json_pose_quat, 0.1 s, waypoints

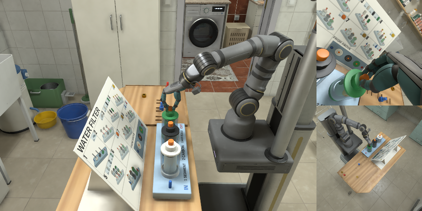R 380 117 180, 2 -1 -100, 97 -26 3, 11, tips 13 27 104, 20 50 106, 6 51 105. Base. Camera 408 883 684, 2 -84 -55, -100 -2 0
{"arm": {"position": [0.380, 0.117, 0.180], "rotation": [0.011, 0.793, 0.609, 0.007], "gripper": 0.011, "thumb": [0.013, 0.027, 0.104], "index": [0.020, 0.050, 0.106], "middle": [0.006, 0.051, 0.105]}, "base": [0.000, 0.000, 0.000]}

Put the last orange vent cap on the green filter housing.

{"arm": {"position": [0.380, 0.117, 0.181], "rotation": [0.011, 0.788, 0.616, 0.007], "thumb": [0.013, 0.026, 0.104], "index": [0.020, 0.051, 0.106], "middle": [0.006, 0.052, 0.105]}, "base": [0.000, -0.001, 0.000]}
